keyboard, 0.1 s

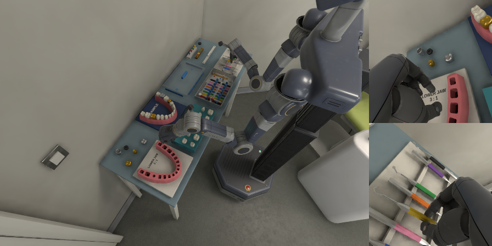R 355 967 1165, 0 100 0, 48 0 88, 0, tips 15 37 124, 16 57 125, 7 45 64, -10 42 58, -22 41 53. L -76 851 451, 0 100 0, 98 0 -21, 8, tips 15 -31 124, 15 -63 125, 6 -44 75, -10 -40 66, -21 -39 60. Base. Camera 1025, 0 84 54, 100 0 0

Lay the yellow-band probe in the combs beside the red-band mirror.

R> a9 r6 s16
